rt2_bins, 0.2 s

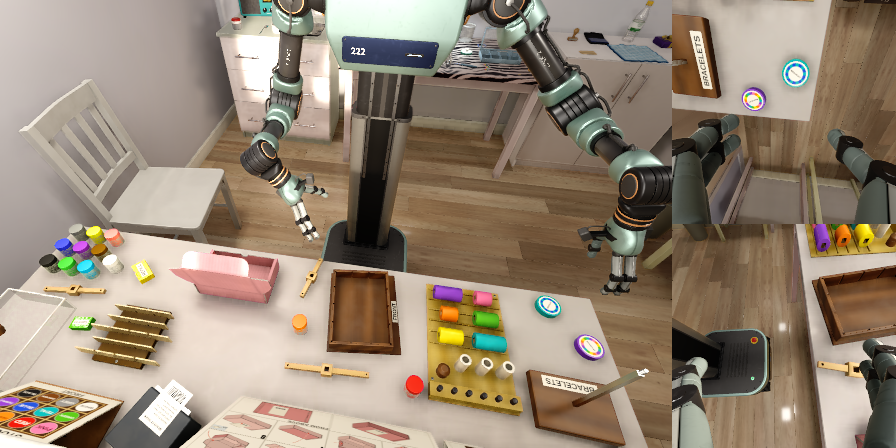R 351 -136 137, 0 64 -77, 100 -1 0, 126, tips 0 -85 139, 12 84 140, -12 84 141. L 470 541 202, 8 17 -98, -100 0 -9, 90, tips 0 54 146, 12 -53 147, -12 -53 147. Base. Camera 983 10 817, -66 -10 -74, -16 99 1

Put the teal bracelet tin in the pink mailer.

0 128 128 128 128 128 128 0 128 128 128 128 128 128 128 128 128 127 126 121 126 134 100 72 128 128 128 128 128 128 128 128 128 128 128 128
